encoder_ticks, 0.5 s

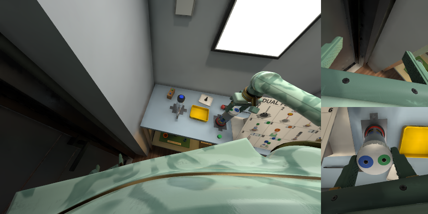R joints -16 68 4 110 98 -103 65, 303 -472 165, -1 0 -100, 26 96 0, 58. L joints -43 19 -23 113 -51 -48 -83, 211 242 24, 76 20 -61, 25 -97 -1, 110. Torso joints 496. Base. Camera 92 -15 670, 53 -11 -84, -21 -98 0
1869,2827,2099,3304,3166,879,2784,58,1557,2262,1782,3338,1462,1501,1101,110,496,0,0,2048

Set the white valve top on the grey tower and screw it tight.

1862,2860,2078,3300,3164,936,3484,49,1559,2261,1782,3335,1461,1502,1102,110,497,0,0,2048
